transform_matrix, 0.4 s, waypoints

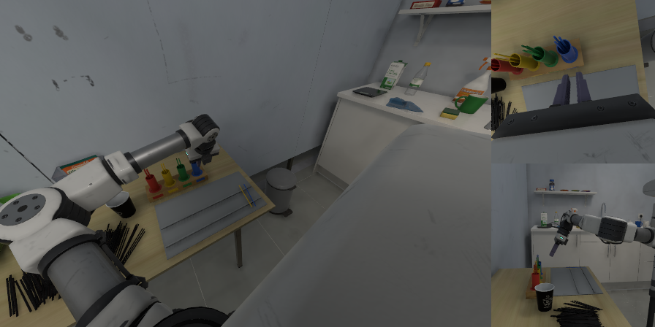R 743 -258 141, 46 -3 -89, -14 -99 -4, 13. Base. Camera 234 -56 569, 58 -50 -64, -66 -75 0
matrix: 0.875 -0.142 0.462 0.743 -0.147 -0.989 -0.027 -0.258 0.461 -0.045 -0.886 0.141; gripper: 0.013
base: 0.000 0.000 0.000

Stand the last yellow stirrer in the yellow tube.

matrix: 0.967 -0.185 0.175 0.712 -0.190 -0.982 0.012 -0.307 0.170 -0.045 -0.984 0.115
